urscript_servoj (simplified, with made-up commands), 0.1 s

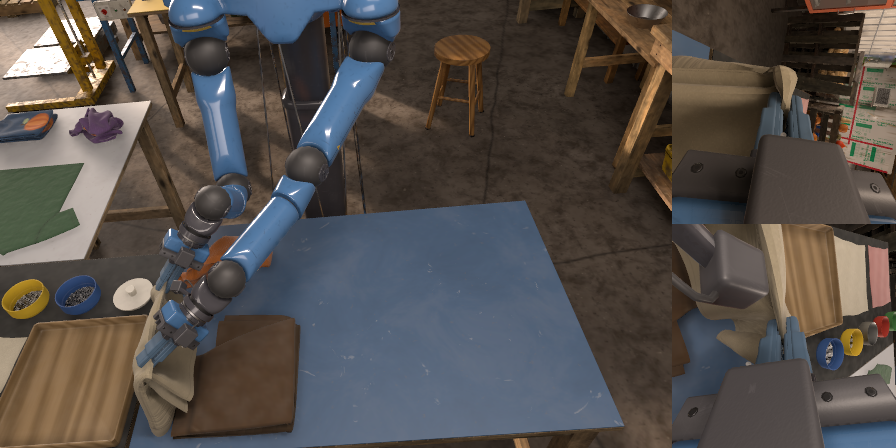R joints -14 27 106 -42 -102 -24, 635 -230 1059, 50 -55 -67, 9 -73 68, 7. L joints -24 63 24 45 -31 24, 818 -202 1055, 62 -68 -40, 7 -46 88, 9. Torso joints 661. Base. Camera 1267 293 1911, -69 -13 -71, -10 99 -8
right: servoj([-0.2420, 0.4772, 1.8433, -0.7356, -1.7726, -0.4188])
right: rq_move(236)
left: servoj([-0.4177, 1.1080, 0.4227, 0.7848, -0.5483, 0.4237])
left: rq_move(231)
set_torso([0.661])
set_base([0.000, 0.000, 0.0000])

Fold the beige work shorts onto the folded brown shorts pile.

right: servoj([-0.2455, 0.4677, 1.8334, -0.7264, -1.7715, -0.3918])
right: rq_move(239)
left: servoj([-0.4152, 1.1059, 0.3976, 0.8188, -0.5287, 0.3835])
left: rq_move(241)
